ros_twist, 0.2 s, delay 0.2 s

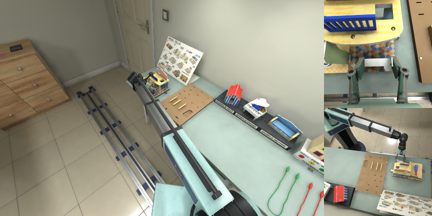R 843 363 46, 46 -42 -78, -67 -74 0, 61. Base. Camera 31 180 789, 64 8 -77, 13 -99 0

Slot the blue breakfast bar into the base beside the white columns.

twist: {linear: {x: 0.000, y: 0.000, z: -0.019}, angular: {x: 0.00, y: 0.00, z: 0.00}}
gripper: {position: 0.051}
cmd_vel: {linear: {x: 0.000, y: 0.000}, angular: {z: 0.00}}
